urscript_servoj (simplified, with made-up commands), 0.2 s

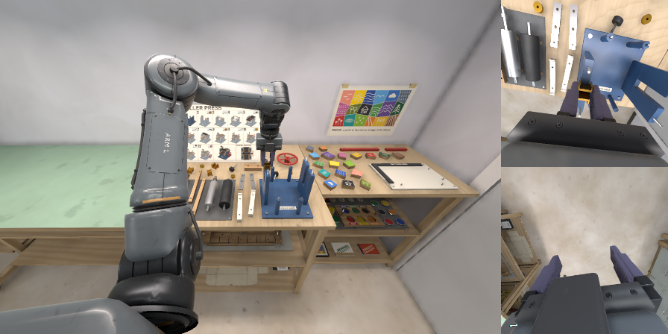R joints -18 139 35 110 -78 45 138, 420 -330 260, 0 0 -100, 0 -100 0, 94. L joints 4 134 -27 93 -67 43 -7, 309 655 197, 0 0 -100, 99 -12 0, 25. Torso joints 559. Base. Head 83 36. Camera 171 87 603, 10 80 -59, 99 -12 0
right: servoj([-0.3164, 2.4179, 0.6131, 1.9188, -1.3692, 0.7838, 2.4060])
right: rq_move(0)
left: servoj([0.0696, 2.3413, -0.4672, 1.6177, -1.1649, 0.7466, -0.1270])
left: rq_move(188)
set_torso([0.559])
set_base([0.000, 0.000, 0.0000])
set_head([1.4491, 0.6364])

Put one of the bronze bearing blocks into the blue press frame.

left: servoj([0.0777, 2.2982, -0.4813, 1.6428, -1.1420, 0.6935, -0.1009])
left: rq_move(255)
set_base([0.000, 0.000, 0.0001])
set_head([1.4477, 0.6367])
